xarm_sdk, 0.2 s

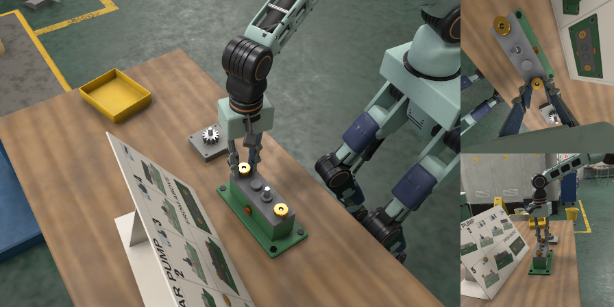R 629 71 104, 0 -1 -100, 99 -12 1, 28. Camera 926 619 840, -29 -60 -75, -89 45 -1
arm.set_servo_cartesian([629.2, 71.5, 103.5, 179.7, 0.8, 83.3])
arm.set_gripper_position(170)

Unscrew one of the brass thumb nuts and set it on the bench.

arm.set_servo_cartesian([630.0, 69.9, 101.4, 180.4, 0.9, 112.3])
arm.set_gripper_position(0)
